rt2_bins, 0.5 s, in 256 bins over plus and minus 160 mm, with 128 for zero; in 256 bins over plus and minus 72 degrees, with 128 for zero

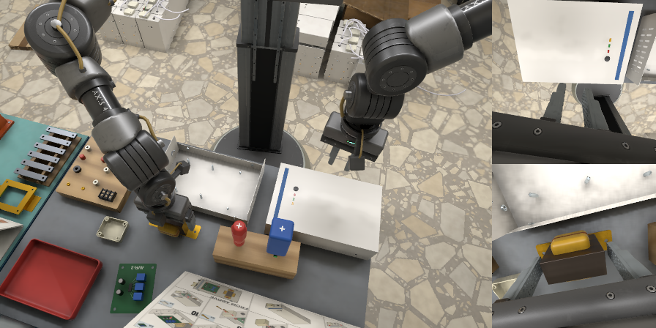R 587 -170 44, 0 0 -100, 16 99 0, 96. L 460 206 193, 0 0 -100, -32 -95 0, 26. Base. Camera 844 47 794, -50 -6 -86, -13 99 0

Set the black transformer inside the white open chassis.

0 128 128 127 128 128 128 102 128 128 128 128 128 128 195 128 128 128
